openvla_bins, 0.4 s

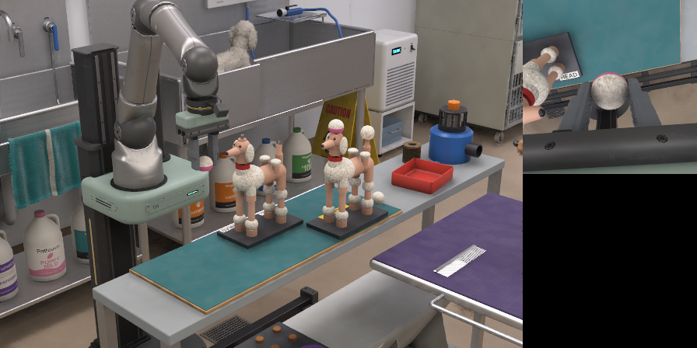R -128 -27 1734, 1 93 37, -79 24 -57, 36. Base. Camera 867, -1 -93 -37

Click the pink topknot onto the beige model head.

167 69 154 128 134 132 59 128 128 128
